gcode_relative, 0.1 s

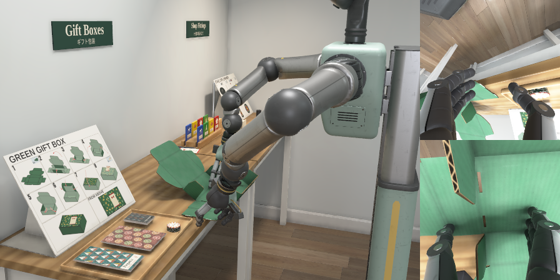R 499 -99 799, 13 2 -99, 2 100 2, 126, tips 0 -76 145, 23 74 146, 0 74 147, -23 74 147. L 415 275 808, 39 -33 -86, 60 80 -3, 61, tips 0 44 145, 23 -35 147, 0 -35 147, -23 -35 146. Base. Camera -15 1545 1408, 32 -91 -25, -94 -33 2

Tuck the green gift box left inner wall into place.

T1 G91 G1 X0.0 Y0.0 Z0.0 A0.0 B0.0 C0.0 S117.1
T2 G91 G1 X-3.2 Y7.1 Z-12.6 A-3.2 B-0.3 C6.2 S51.0
T2 M100 (index) 0.0 1.1 0.0
